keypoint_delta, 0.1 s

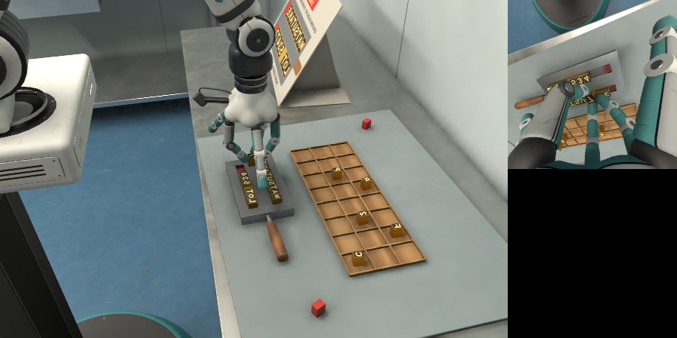R -26 569 781, -3 100 -2, 88 4 48, 16, tips 0 -16 147, 109 -35 132, 9 12 146, -10 14 148, -108 -35 133. Base. Camera 656, -2 61 79, 100 4 0

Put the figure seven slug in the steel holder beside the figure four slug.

R480508507503500503495500500t500503499i500500499m500500500r502497498l500500500 B500500500
